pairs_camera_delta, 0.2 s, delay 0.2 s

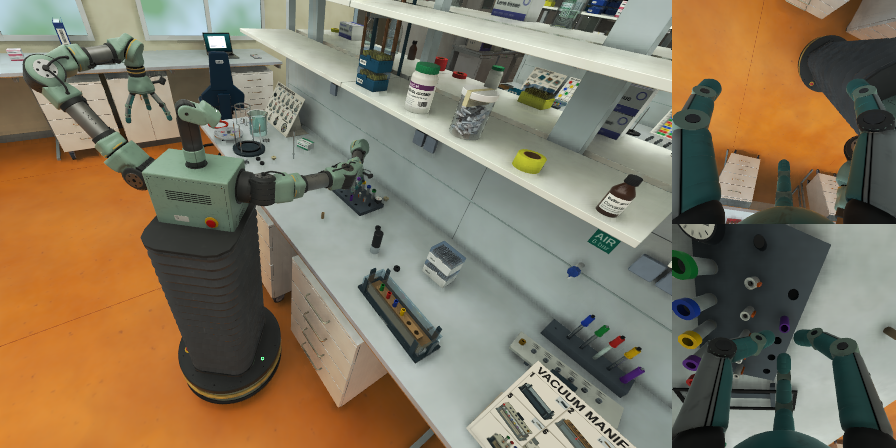R 92 -195 1645, -11 76 64, -92 18 -36, 26, tips 0 -21 146, 19 11 146, -18 10 147. L -757 -444 1232, -11 76 64, 99 14 0, 142, tips 0 82 147, 71 -41 147, -71 -41 147. Base. Camera 1903, 11 -76 -64

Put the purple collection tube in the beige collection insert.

R: position x=-3 y=+20 z=+16 grip=+1 thumb thumb_x=+0 thumb_y=+0 thumb_z=+0 index index_x=+0 index_y=-1 index_z=+0 middle middle_x=+0 middle_y=+0 middle_z=+0 | L: position x=+0 y=+0 z=+0 rotation rx=+0.0 ry=+0.0 rz=+0.0 | base forward=+0 left=+0 turn_left=+0.0
